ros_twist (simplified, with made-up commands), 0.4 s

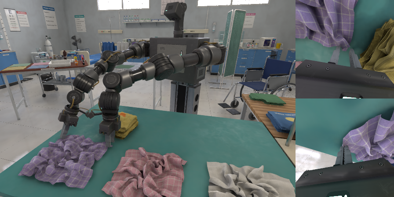R 795 -195 796, 45 -7 -89, 15 99 0, 2. L 683 39 805, 6 -5 -100, -91 -40 -4, 29. Base. Camera 1061 580 1277, -71 -59 -37, -64 77 0

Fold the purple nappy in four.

right_twist: {linear: {x: 0.000, y: 0.000, z: 0.000}, angular: {x: 0.00, y: 0.00, z: 0.00}}
right_gripper: {position: 0.000}
left_twist: {linear: {x: 0.001, y: -0.002, z: -0.007}, angular: {x: 0.00, y: 0.02, z: 0.01}}
left_gripper: {position: 0.029}
cmd_vel: {linear: {x: 0.000, y: 0.000}, angular: {z: 0.000}}
